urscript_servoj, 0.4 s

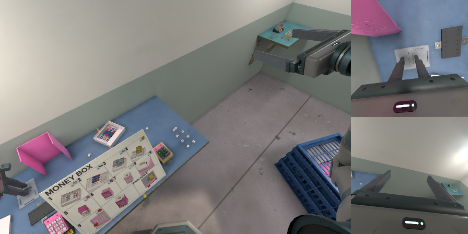R joints 27 44 18 143 -125 90 4, 568 -359 622, 93 23 -29, 31 -91 28, 128. L joints 28 69 -66 60 -82 48 -74, 424 709 23, 5 -7 -100, -82 -58 0, 36. Torso joints 915. Base. Camera 130 -6 855, 63 -7 -77, -10 -99 0
servoj([0.4797, 0.7604, 0.3103, 2.4998, -2.1806, 1.5657, 0.0750]) # right
rq_move(0) # right
servoj([0.4927, 1.2120, -1.1566, 1.0439, -1.4379, 0.8375, -1.2857]) # left
rq_move(183) # left
set_torso([0.915])
set_base([0.000, 0.000, 0.0000])

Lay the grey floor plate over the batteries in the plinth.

servoj([0.4922, 1.2089, -1.1571, 1.0402, -1.4386, 0.8366, -1.2864]) # left
rq_move(255) # left
set_base([0.000, 0.000, 0.0001])
